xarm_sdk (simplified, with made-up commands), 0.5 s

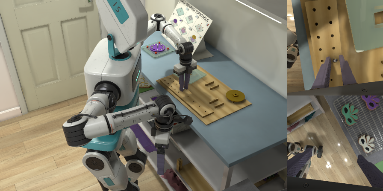R 323 -392 197, 0 0 -100, 0 -100 0, 128. L 349 298 33, 0 0 -100, 72 70 0, 23. Base. Camera 428 -1289 1194, -15 78 -61, 98 18 -2
right.set_servo_cartesian([323.4, -392.5, 196.7, -180.0, 0.0, 0.0])
right.set_gripper_position(850)
left.set_servo_cartesian([348.5, 298.0, 33.4, 179.9, 0.2, 134.2])
left.set_gripper_position(156)
base.move(0.0, 0.0, 0.0)

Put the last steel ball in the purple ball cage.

left.set_servo_cartesian([348.9, 298.8, 44.4, 179.9, 0.2, 134.2])
left.set_gripper_position(3)
base.move(-0.1, 0.0, 0.0)
